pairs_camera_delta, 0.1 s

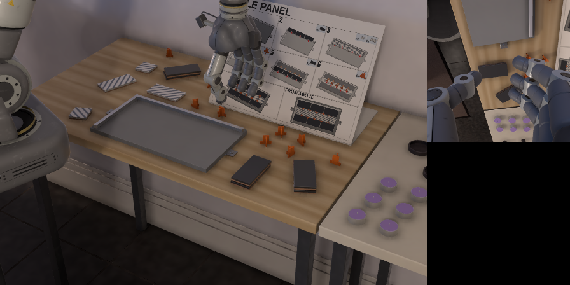R 44 -124 1446, 1 83 56, 69 -41 59, 46, tips 0 -40 176, 30 30 178, 0 30 178, -30 30 178. Base. Camera 906, -2 -83 -56

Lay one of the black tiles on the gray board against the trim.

position x=+5 y=+5 z=-7 rotation rx=+0.2 ry=+8.7 rz=+5.9 grip=-7 thumb thumb_x=+0 thumb_y=+3 thumb_z=+0 index index_x=+0 index_y=-2 index_z=+0 middle middle_x=+0 middle_y=-2 middle_z=+0 ring ring_x=+0 ring_y=-2 ring_z=+0 | base forward=+0 left=+0 turn_left=+0.0
